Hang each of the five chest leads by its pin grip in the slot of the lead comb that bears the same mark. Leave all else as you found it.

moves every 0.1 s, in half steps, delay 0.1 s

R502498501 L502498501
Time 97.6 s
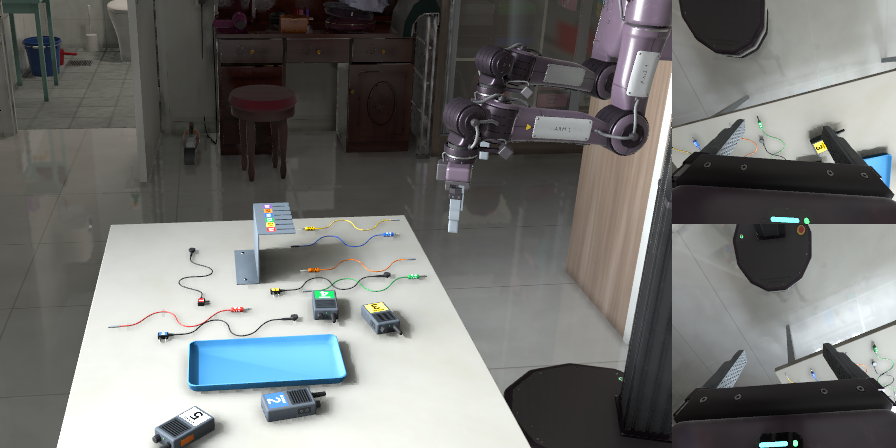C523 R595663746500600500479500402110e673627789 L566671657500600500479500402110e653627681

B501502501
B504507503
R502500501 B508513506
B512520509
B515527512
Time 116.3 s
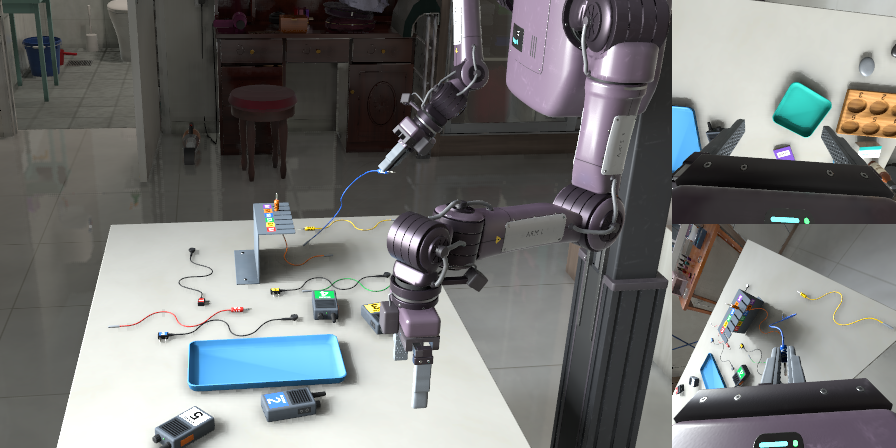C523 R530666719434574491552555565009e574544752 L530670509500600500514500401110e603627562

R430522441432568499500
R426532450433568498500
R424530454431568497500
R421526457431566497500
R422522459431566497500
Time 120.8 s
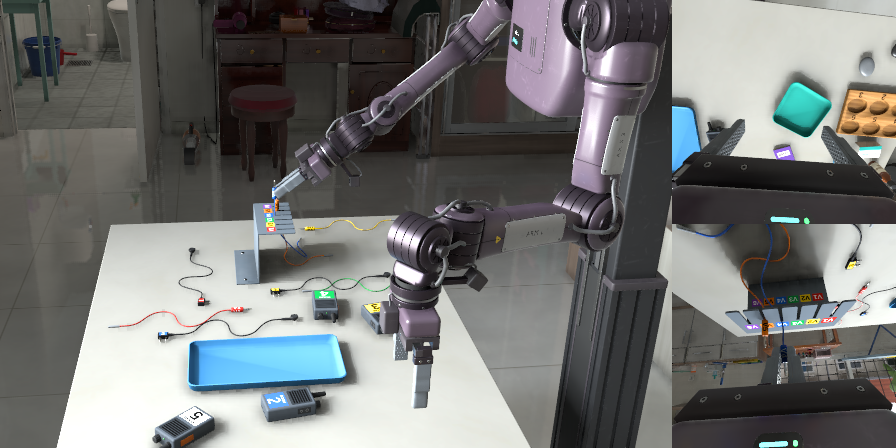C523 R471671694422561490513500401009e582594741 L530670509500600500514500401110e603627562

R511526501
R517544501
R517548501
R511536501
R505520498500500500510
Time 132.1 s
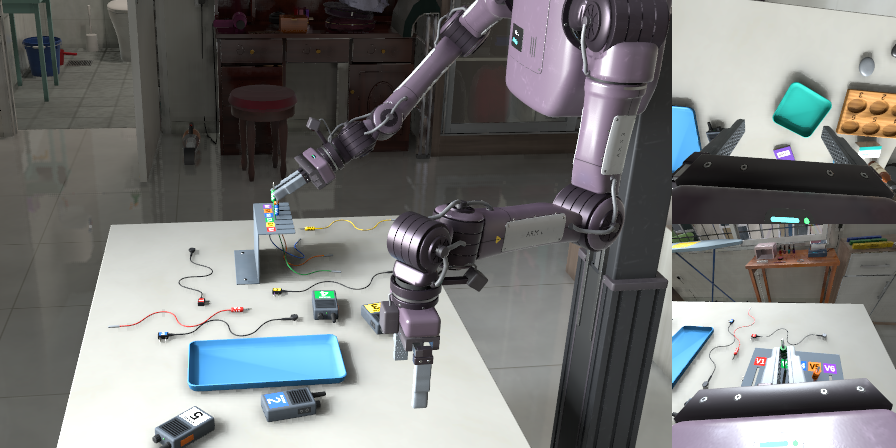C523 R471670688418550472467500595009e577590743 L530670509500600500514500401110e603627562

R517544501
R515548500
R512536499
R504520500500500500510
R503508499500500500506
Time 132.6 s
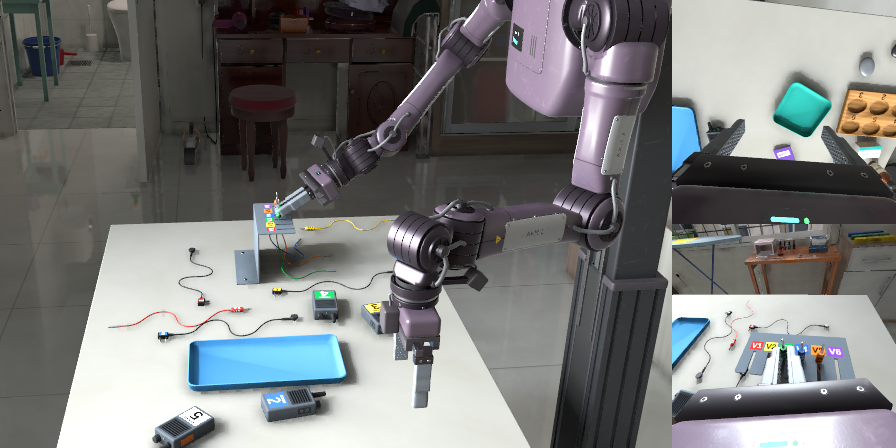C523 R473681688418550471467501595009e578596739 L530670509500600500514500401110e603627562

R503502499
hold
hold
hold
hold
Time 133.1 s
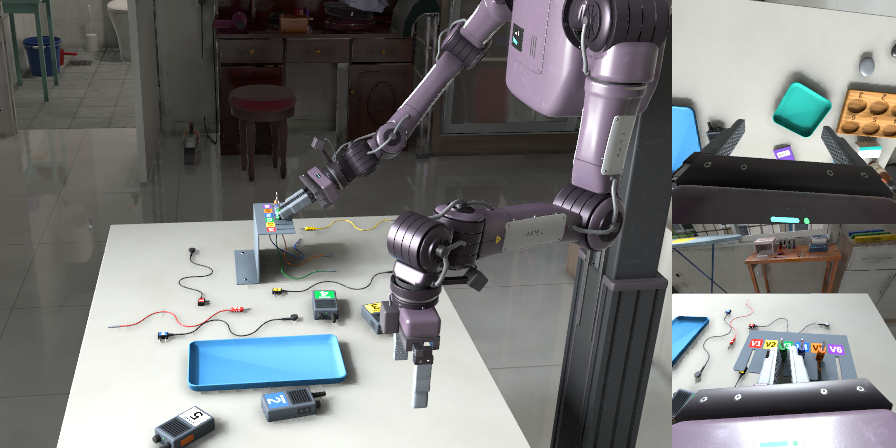C523 R474682688418550471467501595015e578596738 L530670509500600500514500401110e603627562

hold
R508492502
R517488506
R523480506
R525470507
R524454509
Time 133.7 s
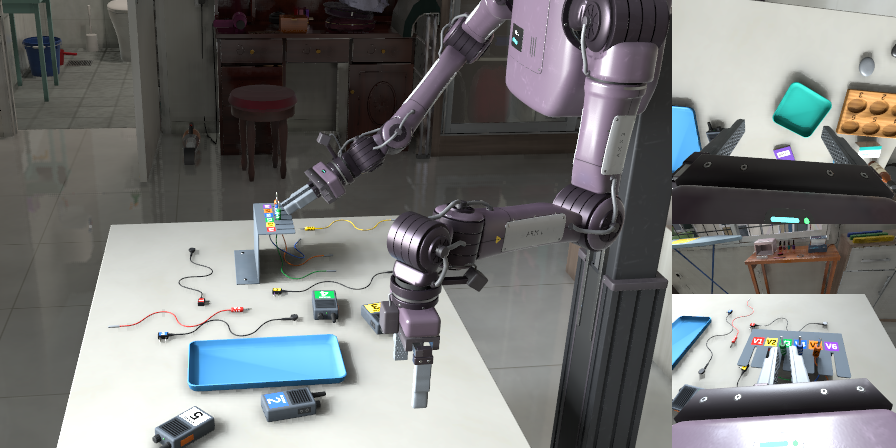C523 R477679689418550471467501595015e579593741 L530670509500600500514500401110e603627562

R522444519502500496500
R524460548505504476500
R526486582506508454517
R520522604507512446500
R517554616511516443500
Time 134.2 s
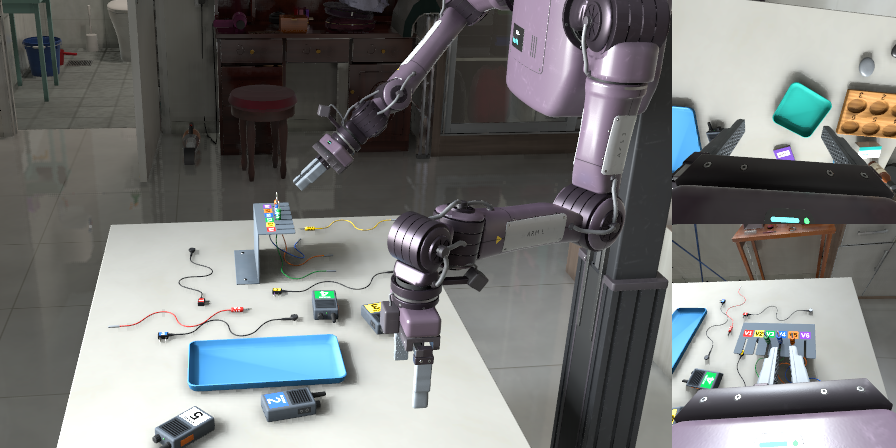C523 R483670703431568477472504596015e579574750 L530670509500600500514500401110e603627562

R516566618514518441500
R514566612513518442500
R515570597513518449500
R513572581512516455500
R513570559511510466500
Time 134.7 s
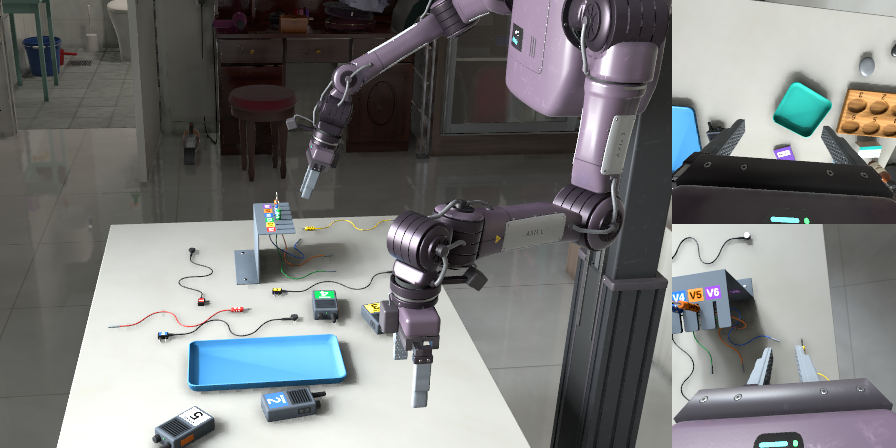C523 R487690734472596495491503600032e572580746 L530670509500600500514500401110e603627562

R510564535507504479500
R509546518504502491500
R506518505
hold
hold
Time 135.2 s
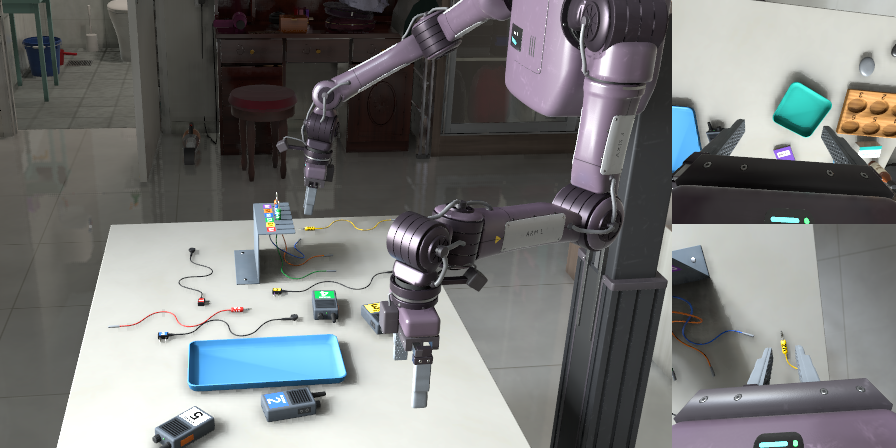C523 R488702741485599499495500600032e561591736 L530670509500600500514500401110e603627562

hold
hold
hold
R502496496
R502496496
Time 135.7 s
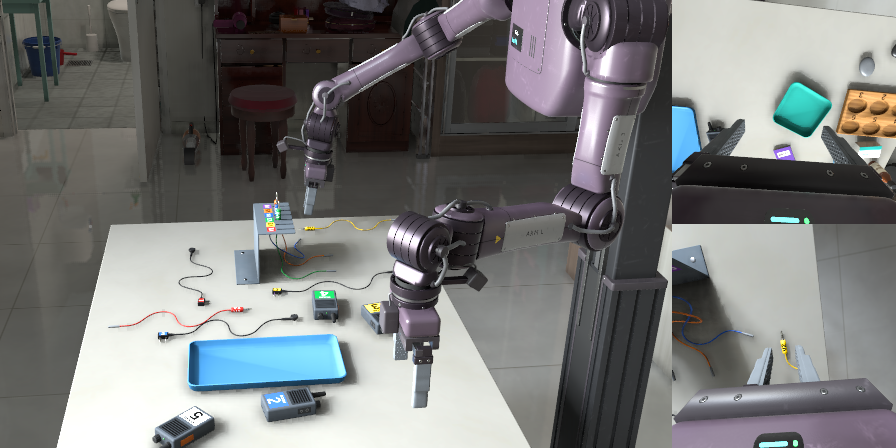C523 R488702741485599500495500600032e561591736 L530670509500600500514500401110e603627562

hold
R501498498
hold
R503506499500498500494
R505536498500488500500
R505562498499482502500
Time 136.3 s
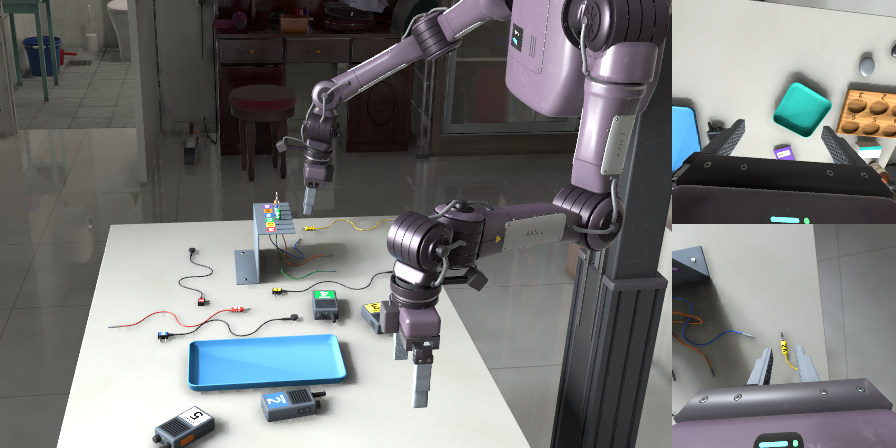C523 R488703741485599499494500600032e561591735 L530670509500600500514500401110e603627562

R503556497499488502500
R503534499
R501512498
hold
R505498498
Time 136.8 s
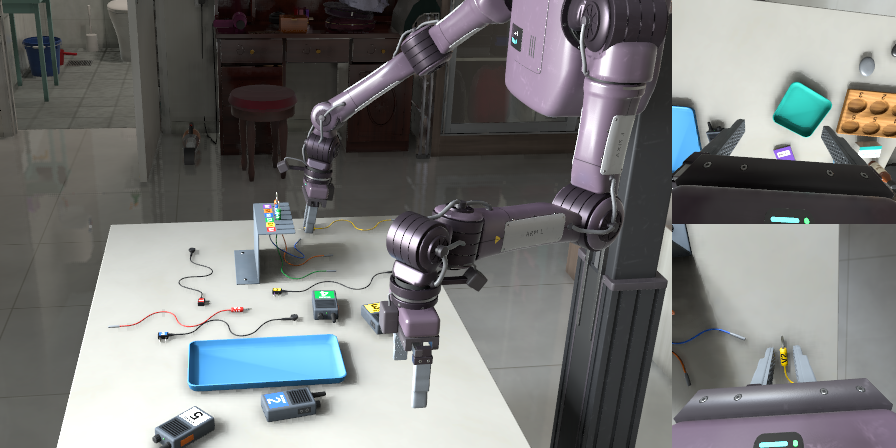C523 R488715741485599497486500599026e555598726 L530670509500600500514500401110e603627562

R504498500500500500474
hold
hold
hold
hold
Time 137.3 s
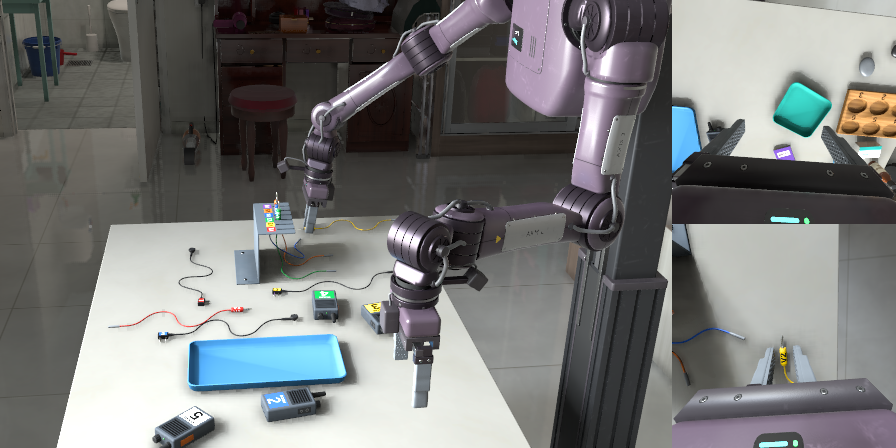C523 R489715741485599498486500599026e555598726 L530670509500600500514500401110e603627562

hold
hold
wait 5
R505496498
hold
hold
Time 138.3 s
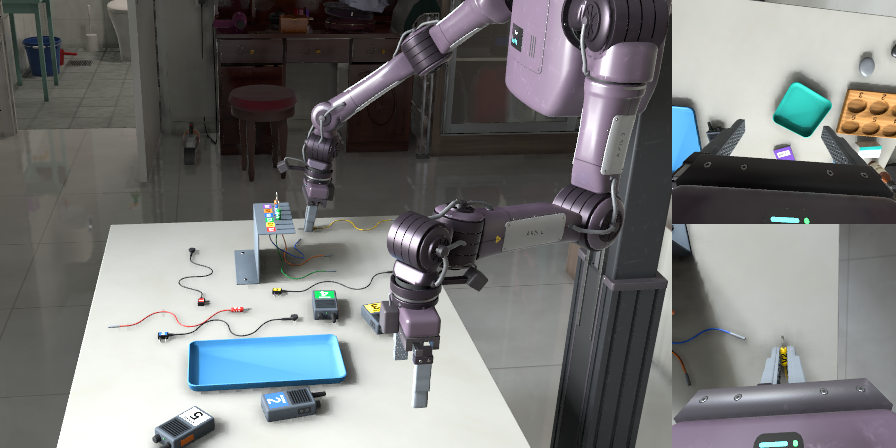C523 R489715741485599497486500599009e555598726 L530670509500600500514500401110e603627562

R503494497
R503470497
R503442499502500501500
R503414499499500506500
R505394494497500512500
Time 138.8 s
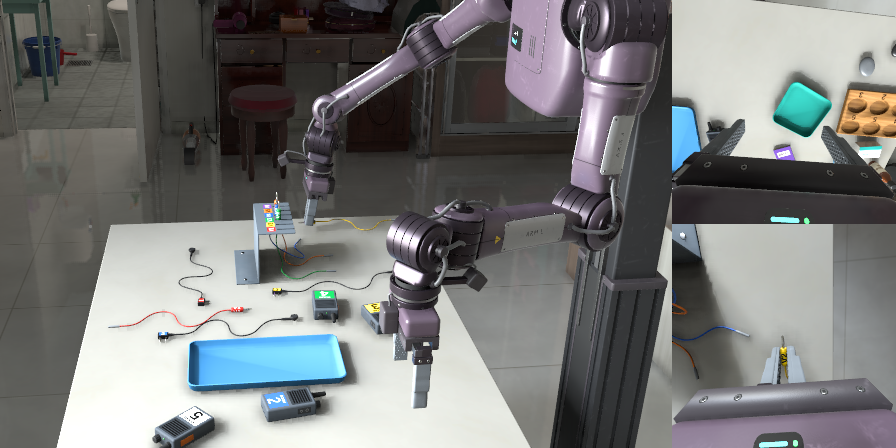C523 R489708741484599498486499599009e559594732 L530670509500600500514500401110e603627562

R503382488497500521500
R503380479496500531500
R504384462494500537500
R503390446491500542500
R502422428492498547500
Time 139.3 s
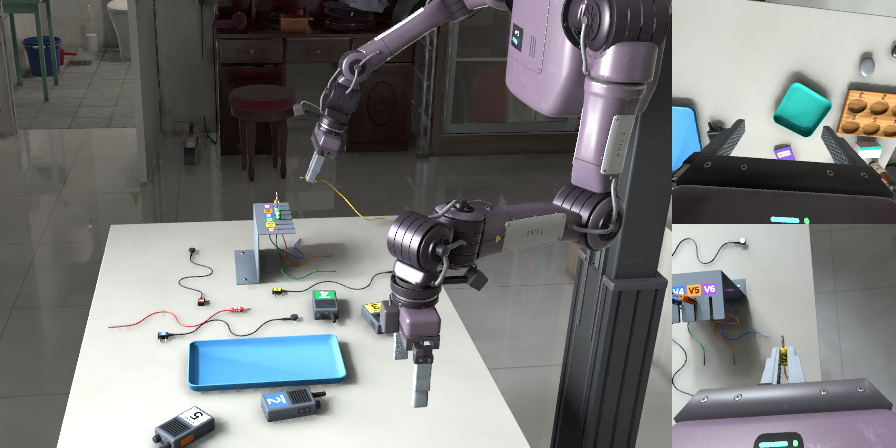C523 R489678737462592496486499599009e576568751 L530670510500600500514500401110e603627562

R504458416493498549500
R505496412492500551500
R504520409491500553500
R502532404491502558500
R501532402492502560500
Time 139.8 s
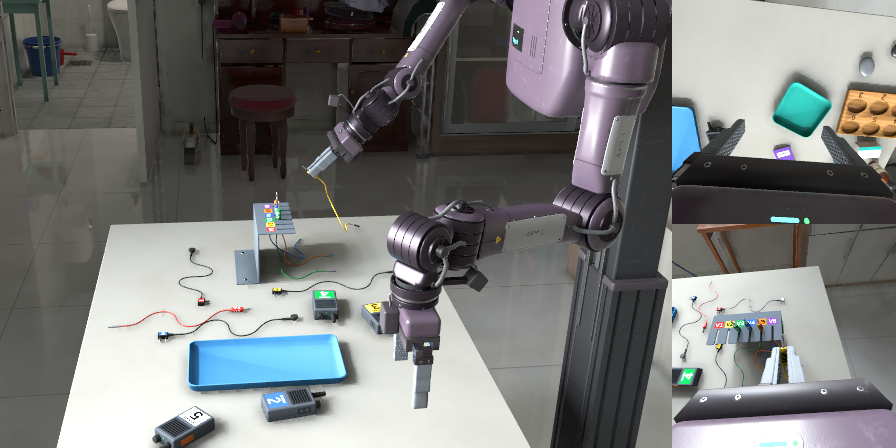C523 R490669714426566489485500599009e580565752 L530670509500600500514500401110e603627562

R499526402492502560500
R493520404493502558500
R488516417493502558500
R484512435495502555500
R483506457495500544500
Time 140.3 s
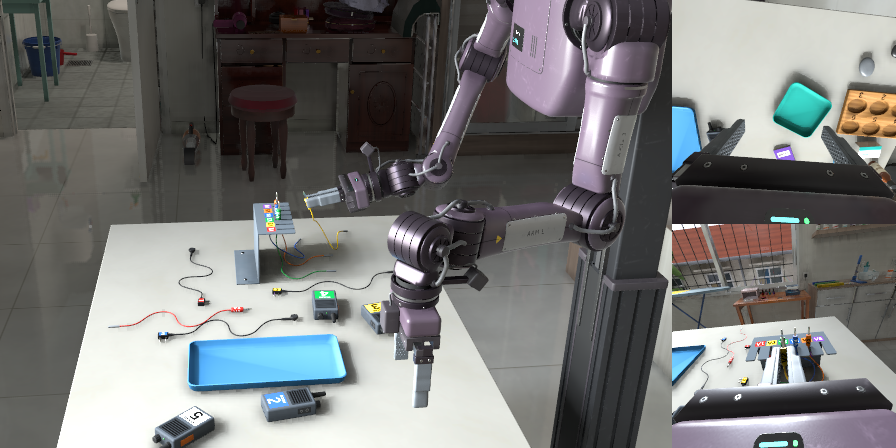C523 R488676689402516487487500599009e588607731 L530670509500600500514500401110e603627562

R487502476496500529500
R493502490498500514500
hold
hold
hold
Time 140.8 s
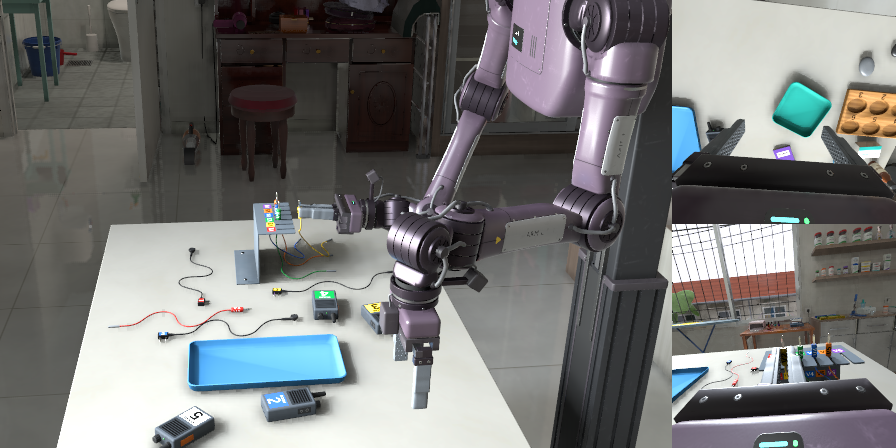C523 R484677682401491487487500599009e586620712 L530670509500600500514500401110e603627562

hold
hold
hold
R501500503
hold
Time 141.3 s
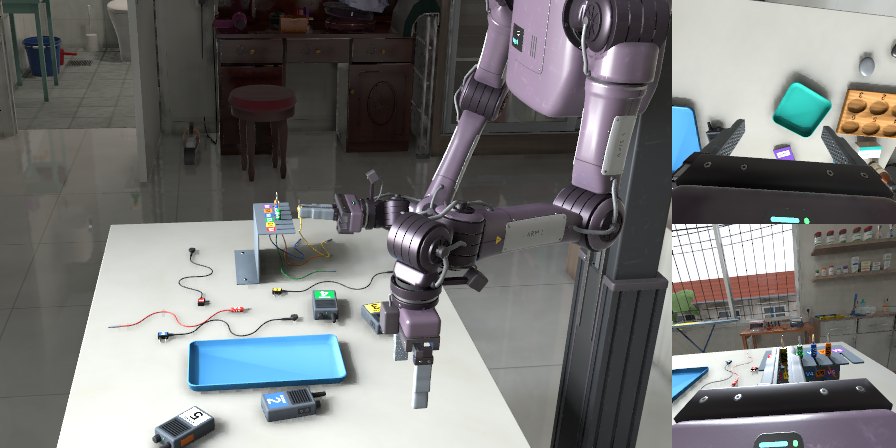C523 R485677682401492487487500599009e586620712 L530670509500600500514500401110e603627562

hold
hold
R494504499499500502500
R487510499
R486508498
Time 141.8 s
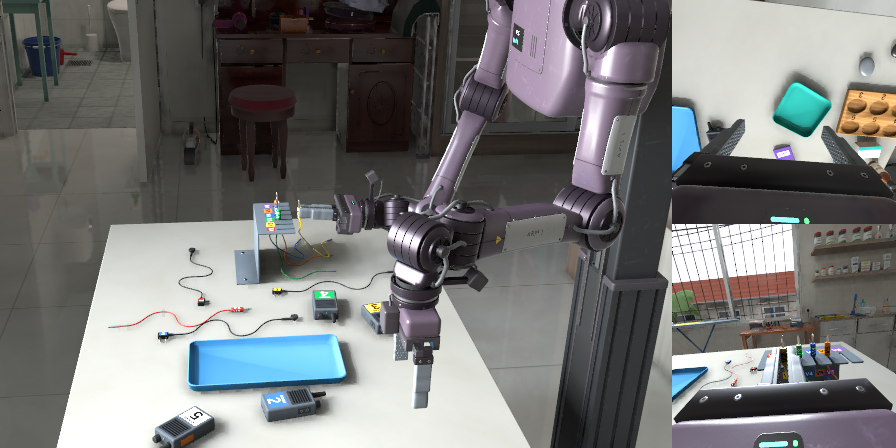C523 R484678683401491487487500599009e585620711 L530670509500600500514500401110e603627562

R486506498
R484502497
R481498498
R478492499
R475484497
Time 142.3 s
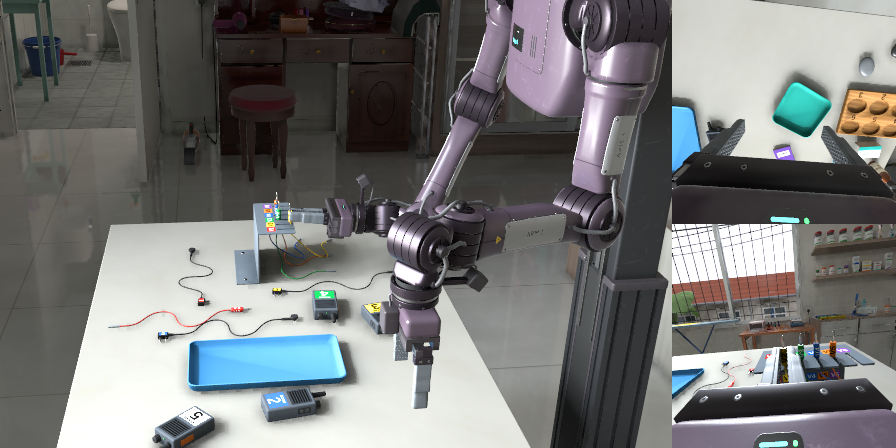C523 R479680682401491487487500599009e582622707 L530670509500600500514500401110e603627562

R473470496
R475458497
R479454497
R486464498
R498494499
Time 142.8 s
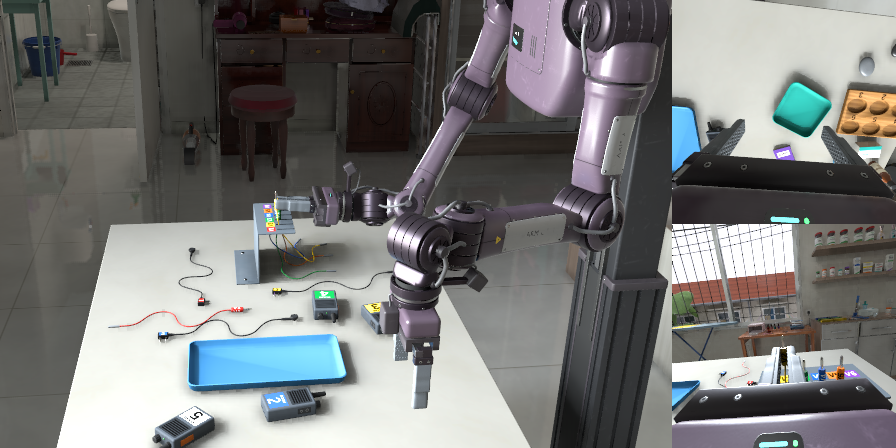C523 R471671681401491487487500599009e579618713 L530670509500600500514500401110e603627562

R511524501
R515542500
R514548502
R510536502
R504522500500500500510
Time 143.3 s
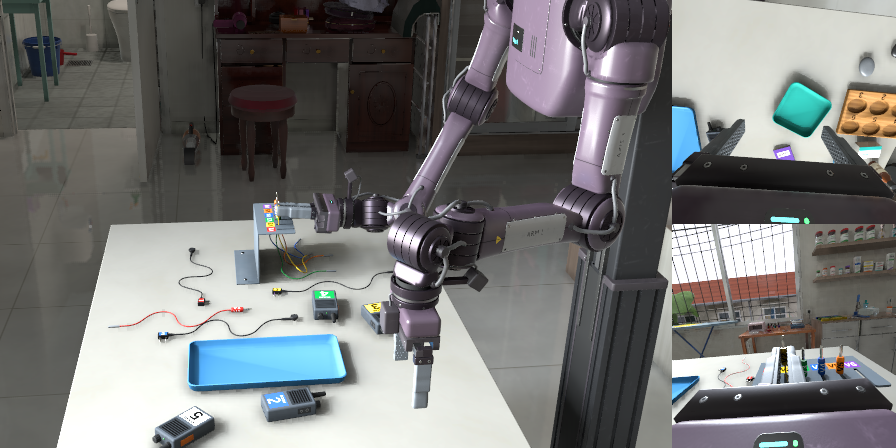C523 R473678681401491487487500599009e579621707 L530670509500600500514500401110e603627562

R502510501500500500506
hold
hold
R502498501
hold
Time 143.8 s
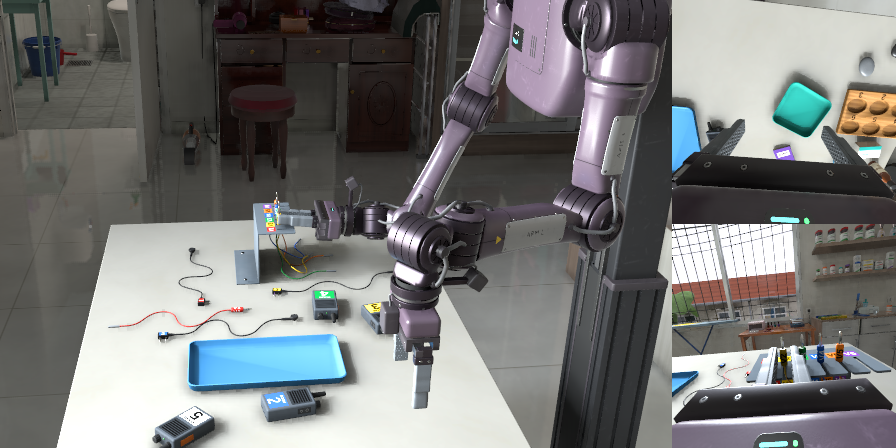C523 R473681681401491487487500599015e578623702 L530670509500600500514500401110e603627562

hold
hold
hold
hold
R511498501
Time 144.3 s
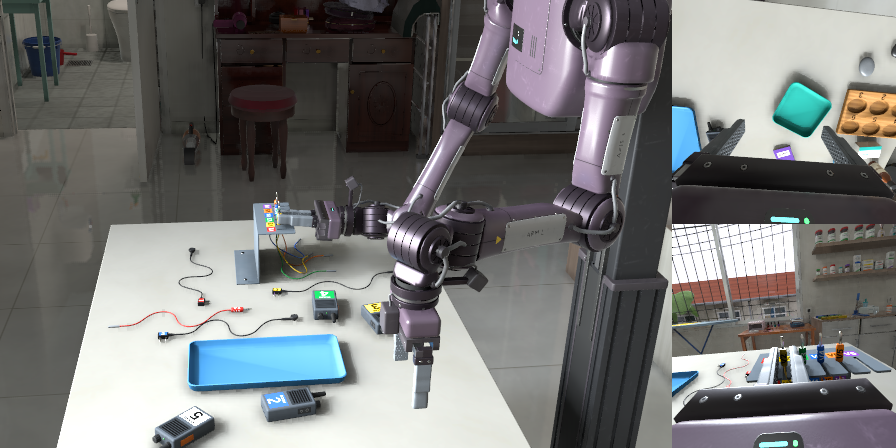C523 R473681681401491487487500599015e578623702 L530670509500600500514500401110e603627562

R521498503
R529496504
R531488504
R526468501498500499500
R520456496493500497500
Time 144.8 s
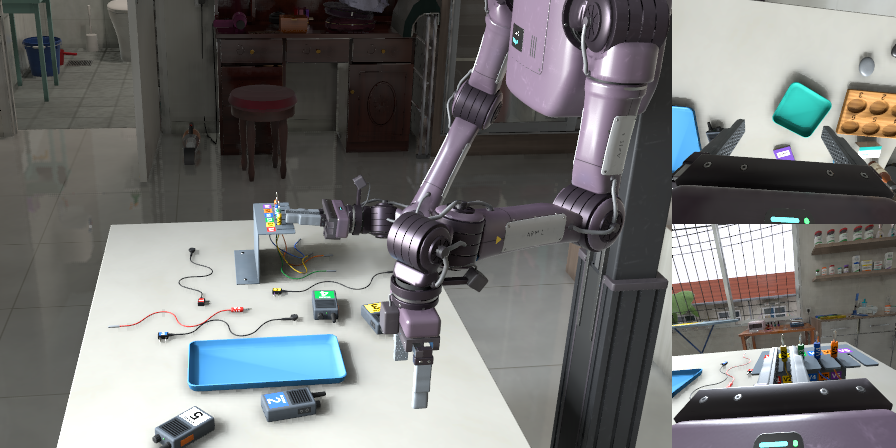C523 R478680682401491487487500599015e582622707 L530670509500600500514500401110e603627562

R509460484466498482500e510468564
R500472471435498468517e507466561
R490490465421502461500
R481506460418506458500
R476516456418510458500
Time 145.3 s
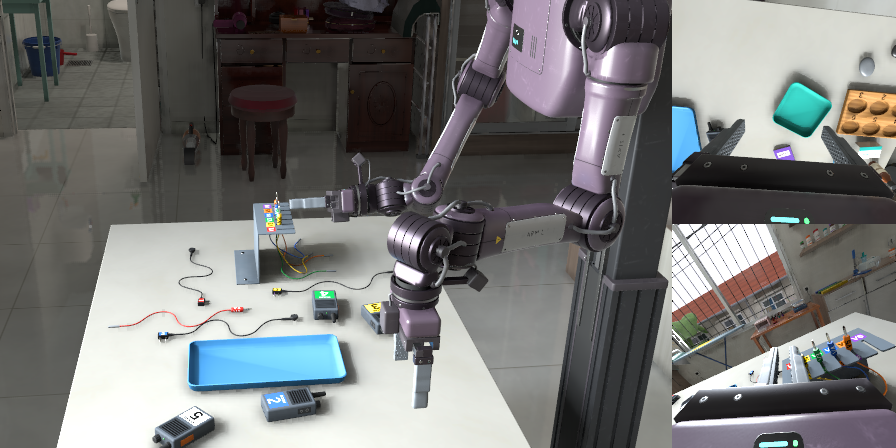C523 R479672677401507488492543590015e586614722 L530670509500600500514500401110e603627562

R474518455420516459500
R474520457421522457500
R474522457423528458500
R474522457424534458500
R474520455426536459500
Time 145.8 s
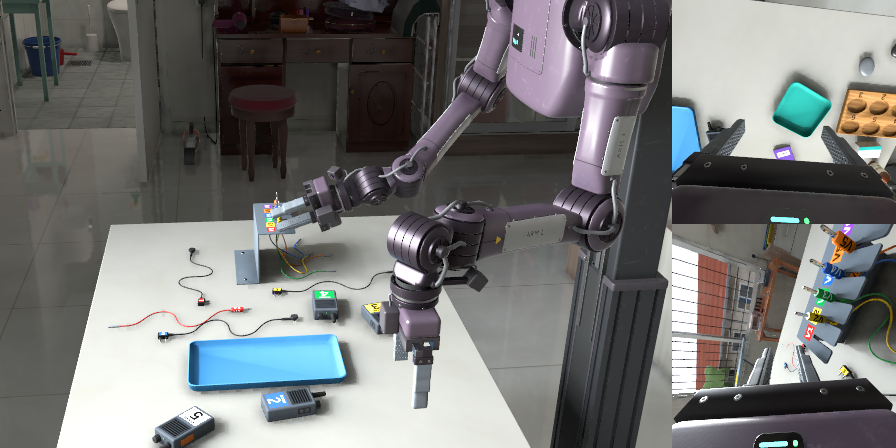C523 R472678664408537488532589532032e586617717 L530670509500600500514500401110e603627562

R474520455429542458500
R475522458432546457500
R475522460435550459500
R475522460437556460500
R475524458441560460500
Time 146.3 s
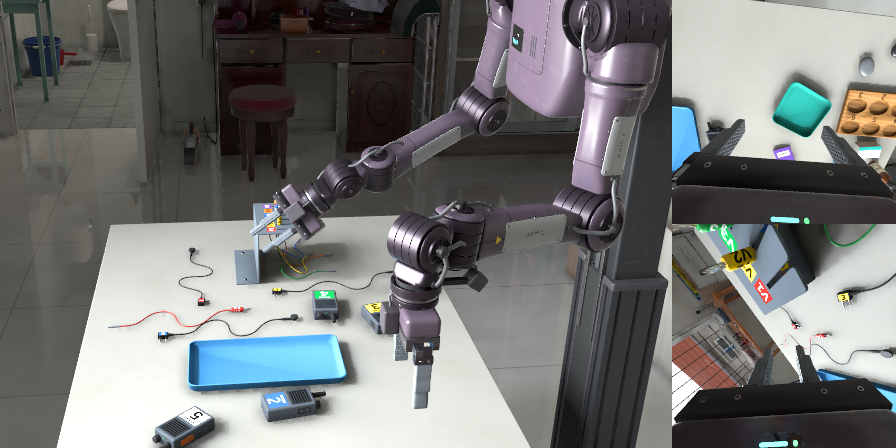C523 R464684652423563490560565454032e583625698 L530670509500600500514500401110e603627562

R475528460445562461500
R476536462450566461500
R479544464455566464500
R486550469469550472500
R490550478483528484500
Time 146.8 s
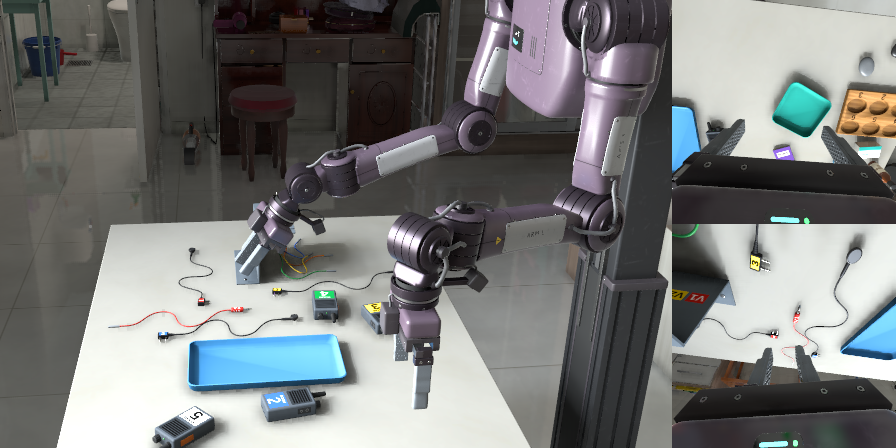C523 R456694641445583492527509404032e570624670 L530671509500600500514500401110e603627562

R496528489494512495500
hold
hold
hold
hold
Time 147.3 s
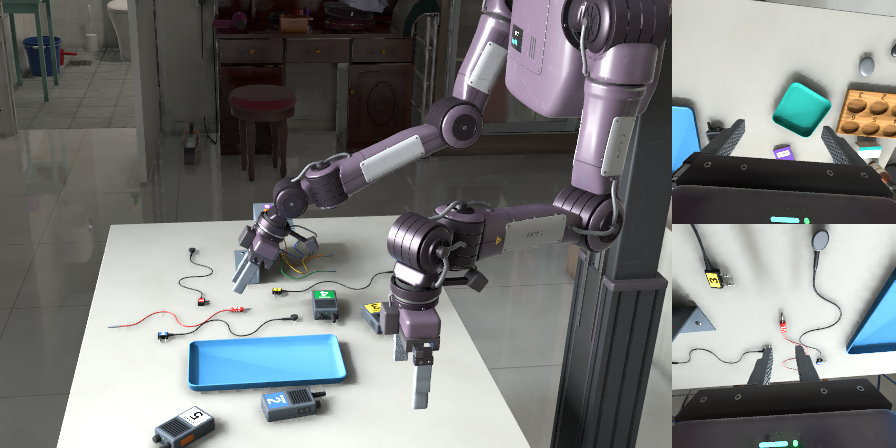C523 R455701637451587492514500401032e564621664 L530670509500600500514500401110e603627562

R501500503
R500500504
hold
hold
hold
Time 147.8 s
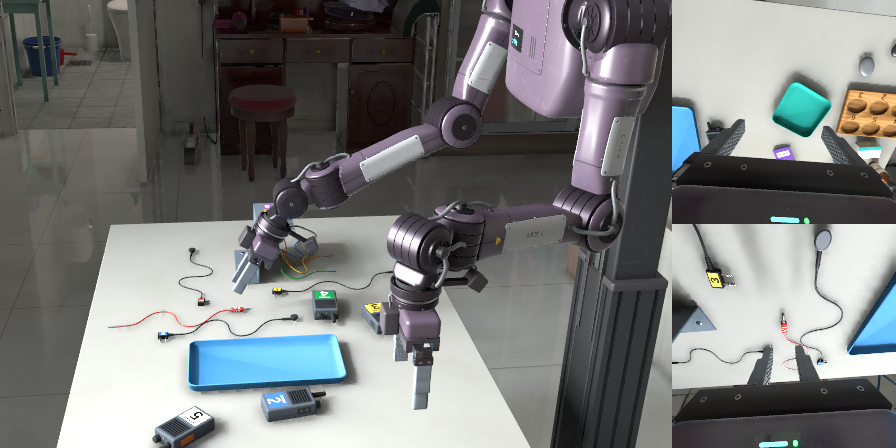C523 R455701638450587493515500401032e563620664 L530671509500600500514500401110e603627562

R504532502500502500494
R504564502
R502558501
R501534503
R504516502
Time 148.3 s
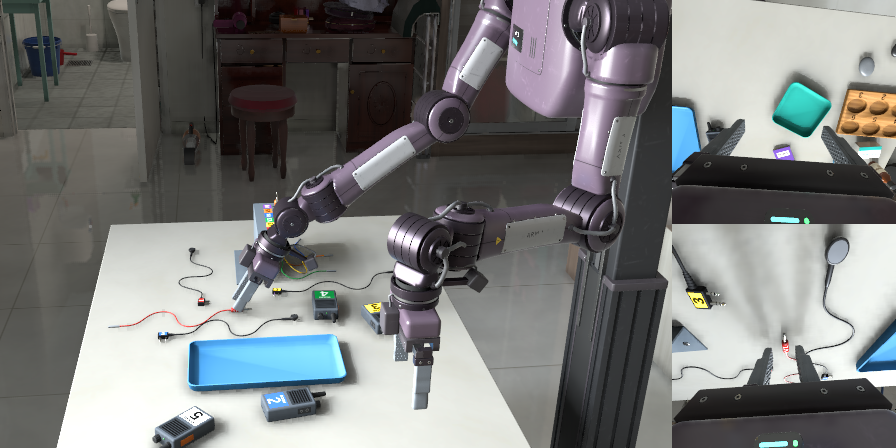C523 R455712637450587493514500401027e557617663 L530671509500600500514500401110e603627562

hold
hold
R503498503500500500474
hold
hold
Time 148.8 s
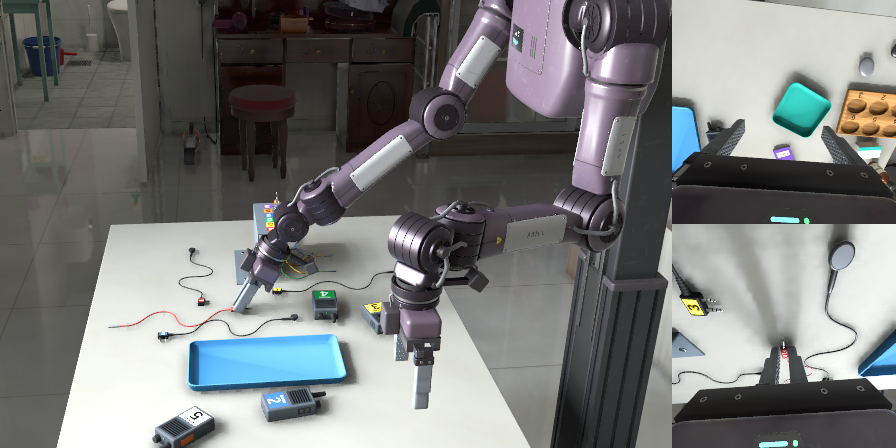C523 R455714638450587493514500401009e554615663 L530671509500600500514500401110e603627562

hold
hold
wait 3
R505496503
R505494503
hold
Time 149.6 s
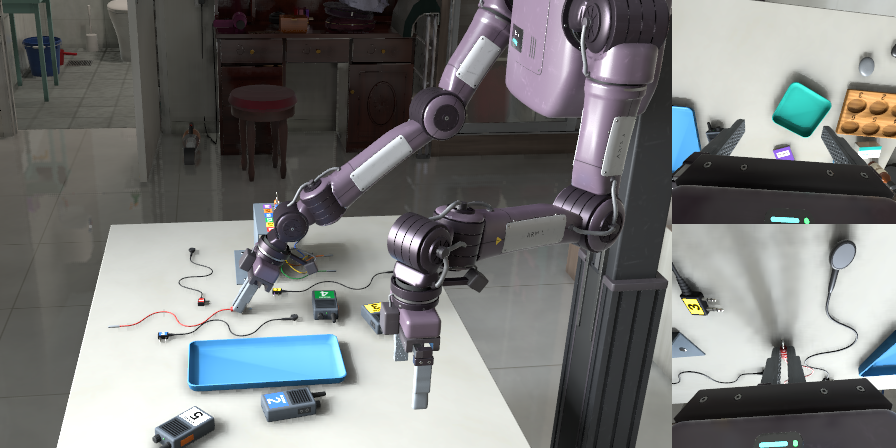C523 R455714638451587493514500401009e555616663 L530671509500600500514500401110e603627562

hold
R504498502
R504494502
R502474501
R504448502500498500500
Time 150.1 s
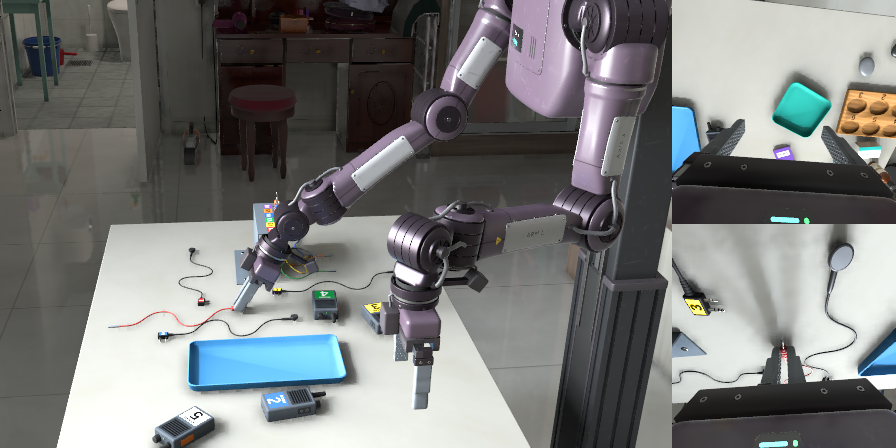C523 R455713638450587493514500401009e556616663 L530671509500600500514500401110e603627562

R506418505504490502500
R510398507511482505500
R521388512520468509500
R536386517529450513500
R555394519536440517500
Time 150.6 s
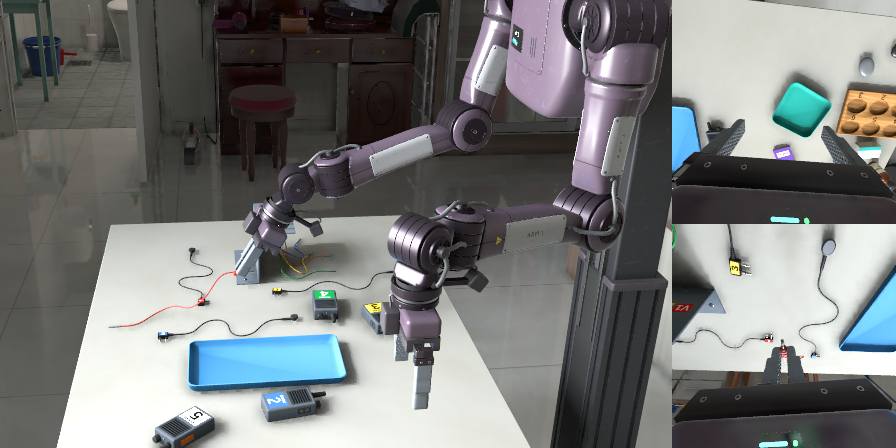C523 R457690639448585493528509404009e571624669 L530671509500600500514500401110e603627562

R571404522540438518500
R586420524540440518500
R597434527540444518500
R606448529541446517500
R611460531541448517500
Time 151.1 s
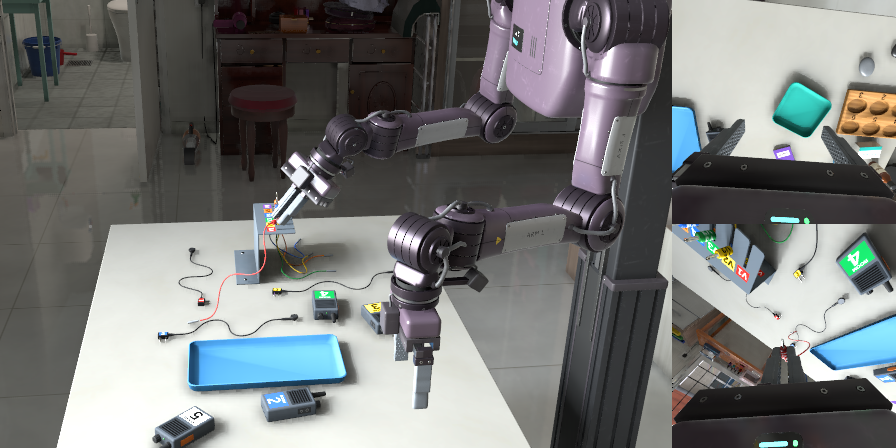C523 R478665645438578492567547443009e588625698 L530670509500600500514500401110e603627562

R613474532543448517500
R615486533545448517500e489412625
R614496539547450517500e488418593
R611504545546452519500e500432566
R604514557546454519500
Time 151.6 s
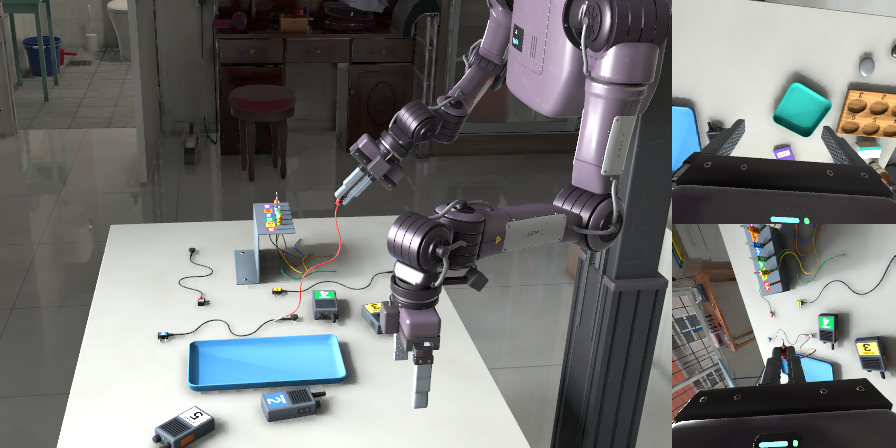C523 R509659653431572490572570504009e591605733 L530670509500600500514500401110e603627562

R592526567549456518500
R537538572549458518500
R472548571549458518500
R420550553549458518500
R395544535549460518500
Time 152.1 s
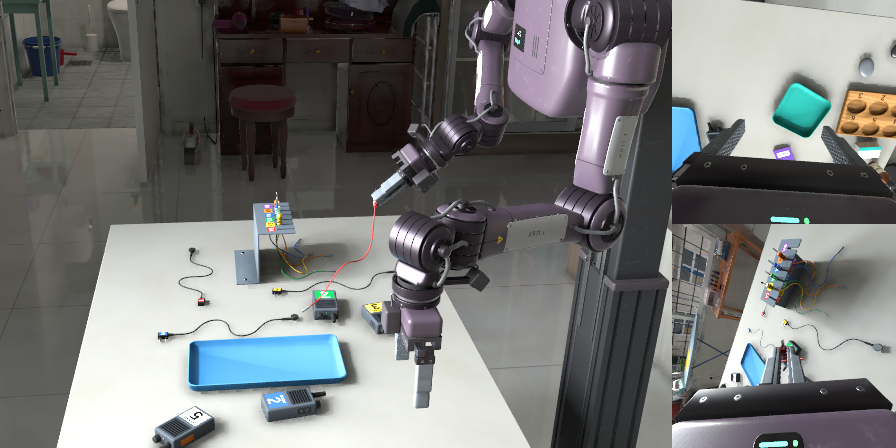C523 R523667671424564490545564562009e591590744 L530670509500600500514500401110e602627562

R392534523553460518500
R399526513559456521500
R413518508561456521500
R430514503559460521500
R452508500546472515500
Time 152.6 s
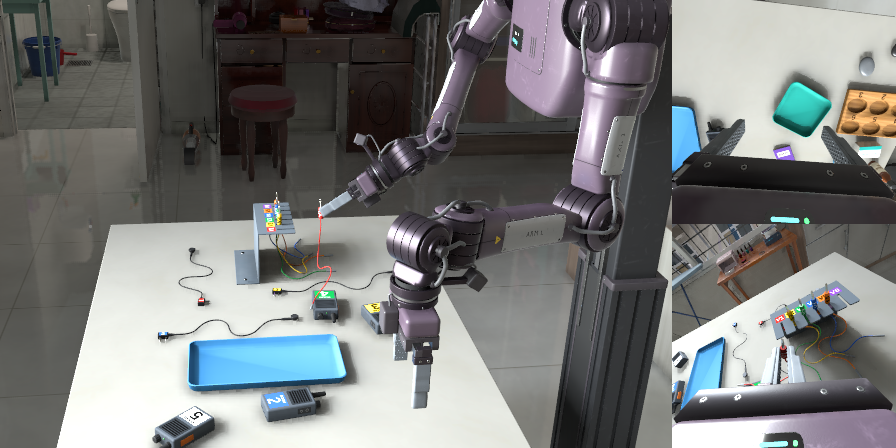C523 R495676677417554489503525597009e581595740 L530670509500600500514500401110e603627562

R470504499527484508500
R486502498514492504500
hold
hold
hold
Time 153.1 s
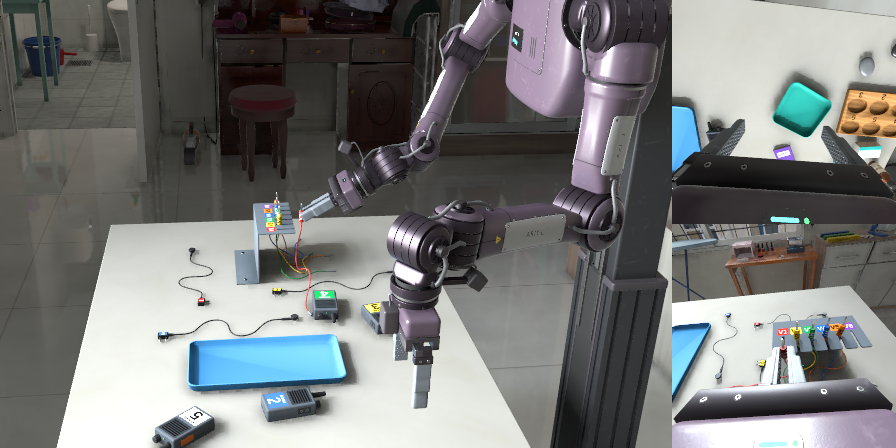C523 R486678677414550489487500599009e578598737 L530670509500600500514500401110e603627562

R502498501
hold
R501500498
hold
hold
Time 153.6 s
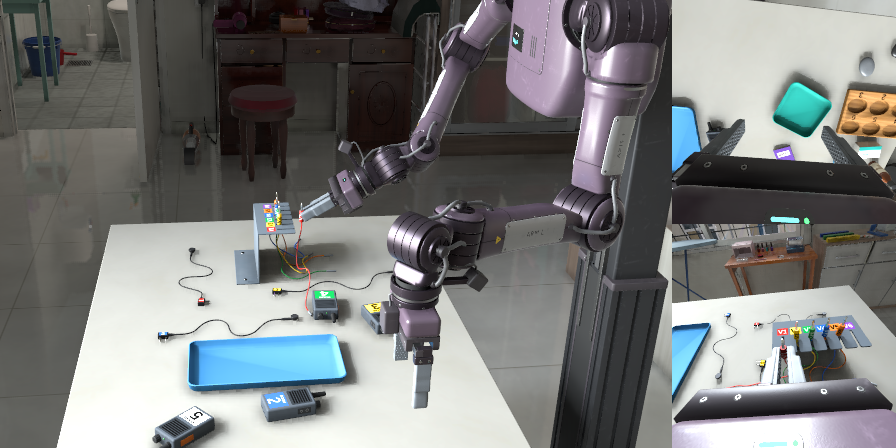C523 R486678677414550489487500599009e578598737 L530670509500600500514500401110e603627562

hold
R496504500
R490510498499498502500
R486510496
R486506498500500500500
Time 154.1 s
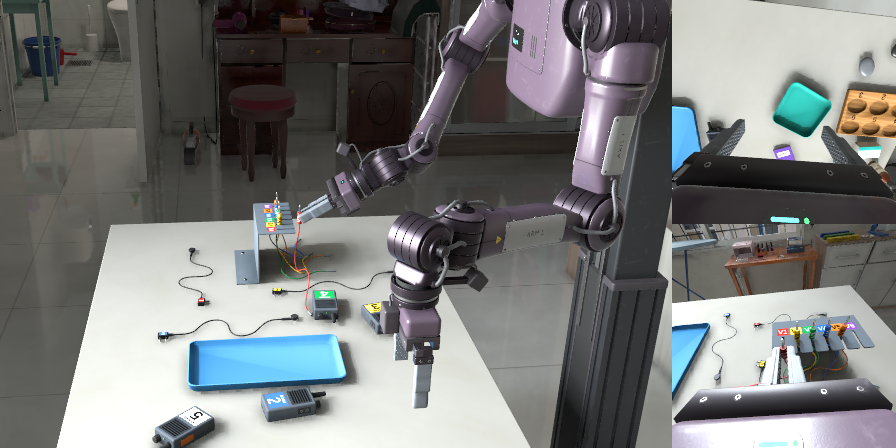C523 R485680676414550488487500599009e577599736 L530670509500600500514500401110e603627562

R484500497
R481498498
R478492496
R474484495
R473470496
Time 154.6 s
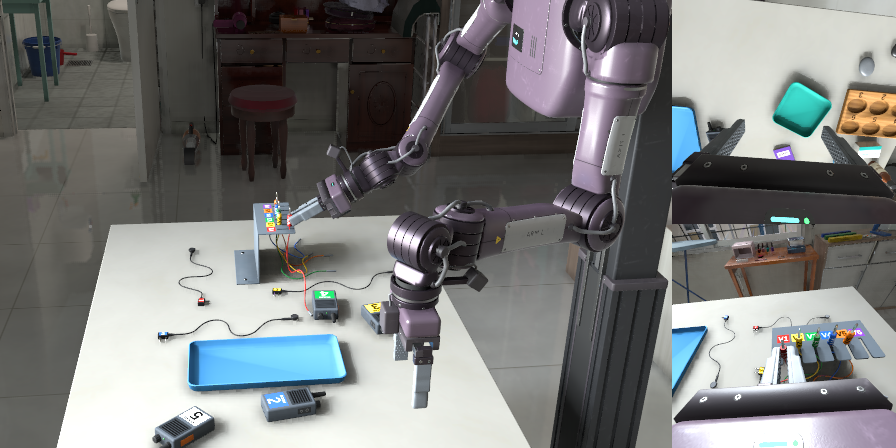C523 R479680676414550488487500599009e575601734 L530670509500600500514500401110e603627562

R475456497
R479454497
R486464496
R498494499
R511524501
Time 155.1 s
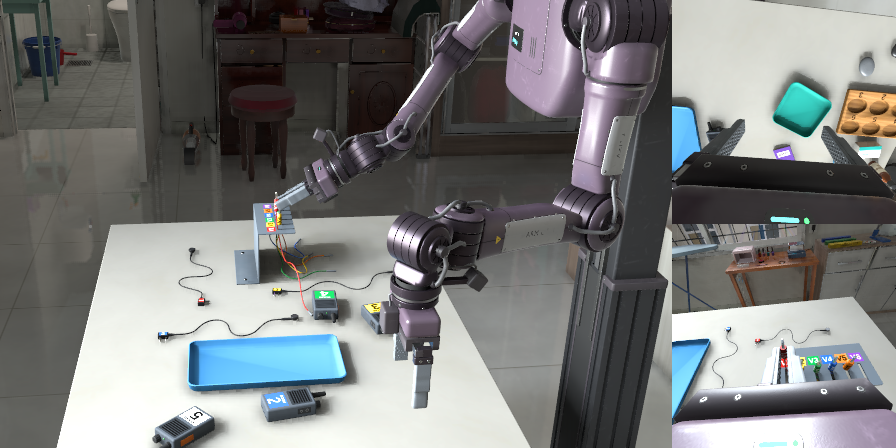C523 R473670675414550488487500599009e573597736 L530670509500600500514500401110e603627562

R517544501
R514548502
R511536501
R504520500500500500510
R502508501500500500506
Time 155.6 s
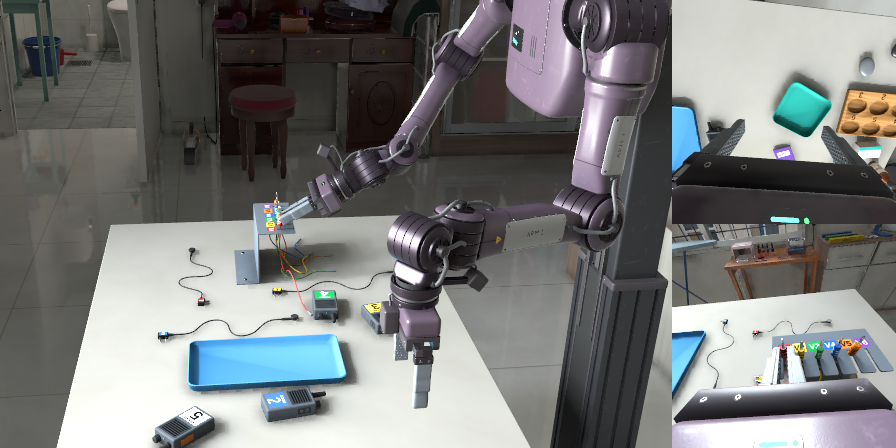C523 R475680675414550488487500599009e574602733 L530670509500600500514500401110e603627562

R503502499
hold
hold
hold
hold
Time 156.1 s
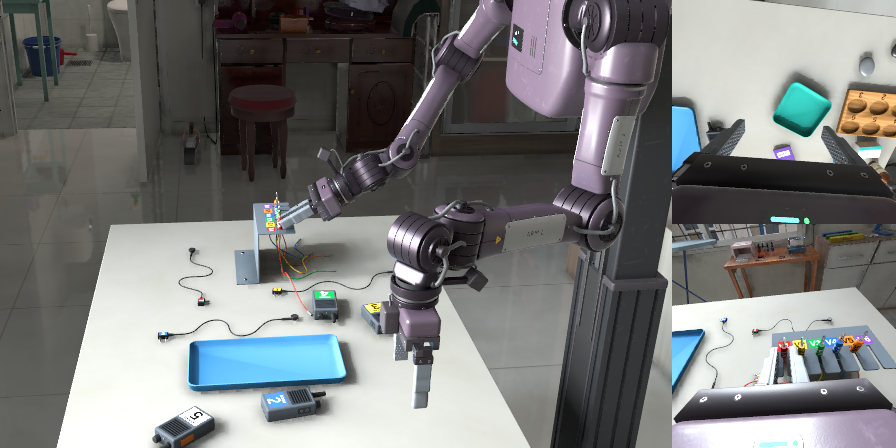C523 R475682675414550488487500599015e574603732 L530670509500600500514500401110e603627562

hold
hold
hold
R502498501
hold
